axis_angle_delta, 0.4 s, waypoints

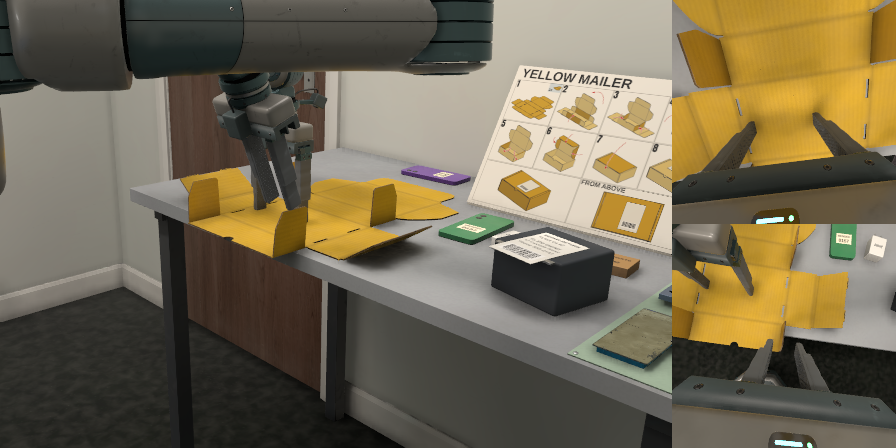R 516 -121 101, 35 0 -94, 0 -100 0, 40. L 653 39 15, 0 0 -100, 0 -100 0, 105. Base. Camera -174 -915 403, 68 66 -31, 70 -71 2

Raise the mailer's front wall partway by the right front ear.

right position: 1.2 0.2 -2.8; rotation: -0.04 0.98 0.19 0.3
left position: 0.0 0.1 -1.3; rotation: 0.58 0.72 -0.39 0.1; gripper: 10.6
base: 0.0 0.0 0.0
